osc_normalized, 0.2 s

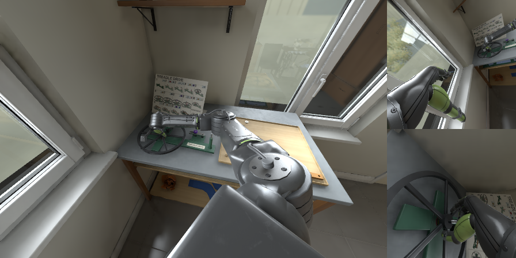R 618 -357 60, 1 -39 -92, 100 3 0, 35, tips 16 12 124, 16 80 125, 6 44 66, -10 41 60, -22 40 55. L 206 272 499, 24 -11 -97, -87 43 -26, 96, tips 15 12 123, 21 -106 124, 4 -106 125, -13 -107 122, -28 -104 102. Base. Head -48 42. Camera 77 -61 617, 50 -55 -67, -74 -67 0

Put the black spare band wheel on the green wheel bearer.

[0.002, -0.001, 0.064, 0.000, 0.000, 0.000, 0.31, 0.000, 0.000, 0.000, 0.000, 0.000, 0.000, 0.000, 0.006, 0.008, 0.000, 0.000, 0.000, -0.006, 0.006, 0.000, 0.000, 0.000, 0.000, 0.000, 0.000, 0.000, -1.00, 0.000, 0.000, 0.000, 0.000, 0.000, 0.000, 0.000, 0.000, 0.000, 0.000, 0.000, 0.000, 0.000, 0.000, 0.000, 0.000, 0.000, 0.000, 0.000, 0.000]
